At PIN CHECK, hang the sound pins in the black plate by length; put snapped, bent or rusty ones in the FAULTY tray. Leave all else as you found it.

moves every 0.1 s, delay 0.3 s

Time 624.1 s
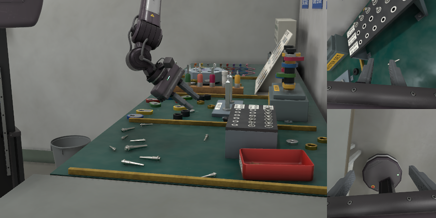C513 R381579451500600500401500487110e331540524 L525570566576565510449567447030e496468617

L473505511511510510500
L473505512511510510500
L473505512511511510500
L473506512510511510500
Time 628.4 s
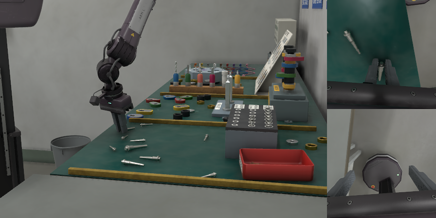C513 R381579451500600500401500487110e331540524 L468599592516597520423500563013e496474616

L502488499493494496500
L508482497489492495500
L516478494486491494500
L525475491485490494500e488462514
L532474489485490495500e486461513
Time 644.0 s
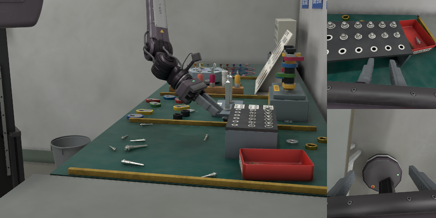C513 R381579451500600500401500487110e331540524 L541574550571560463457496410030e495468619

L457507479505499512500
L457508479505499512500
L457508480505498512500
L457509481505498512500e512515473
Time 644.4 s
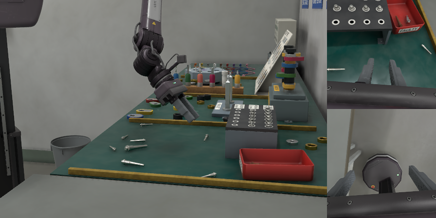C513 R381579451500600500401500487110e331540524 L523577541560574470460494408030e496468618

L458509481506498512500e513518465
L459509481506498512500
L457512482506498512500
L457512481506497512500
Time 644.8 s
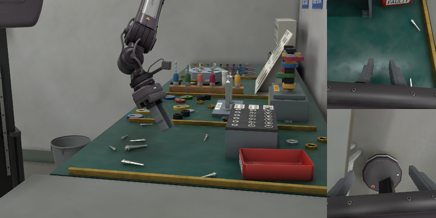C513 R381579451500600500401500487110e331540524 L502581530545587477464494407030e501476606

L459513482506497512500
L464513484506498511500
L470512487506498511500
L479510492506498511500
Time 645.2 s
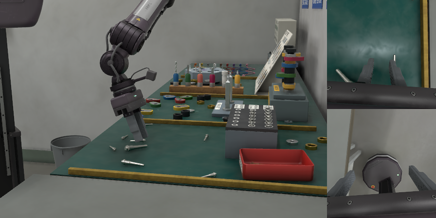C513 R381579451500600500401500487110e331540524 L486586523531594485468496405030e503484592

L488508496505498510500
L495504499
hold
L499499500500500500500
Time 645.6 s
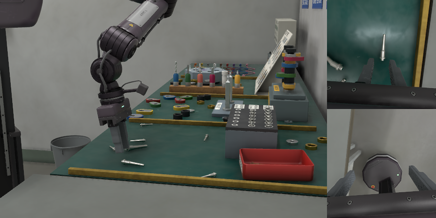C513 R381579450500600500401500487110e331540524 L475592517513599496472500404030e501492578

hold
L499500500
L499506501
L500512501e499502496
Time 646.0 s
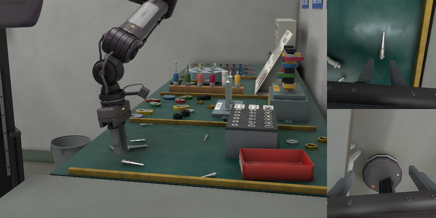C513 R381579451500600500401500487110e331540525 L474592517512599497472500404030e501492578

L500513501
L500512500
L499510501
L499506500
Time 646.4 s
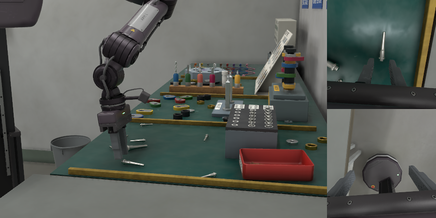C513 R381579451500600500401500487110e331540524 L475596517512599497472500404030e501493577

L499502500
hold
L499499501500500500470
hold
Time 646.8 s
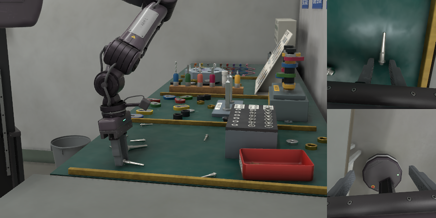C513 R381579451500600500401500487110e331540525 L475600517512599497472500404030e500495576

hold
hold
hold
hold
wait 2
